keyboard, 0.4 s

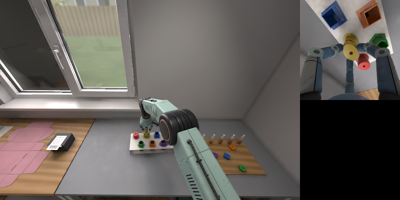R -25 680 551, 0 100 -1, -85 0 -52, 36, tips 0 -25 146, 22 13 146, -24 13 146. Base. Camera 799, 0 58 81, 100 0 0

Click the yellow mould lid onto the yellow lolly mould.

> d1 f8 s1 i1 q4 j1 x15
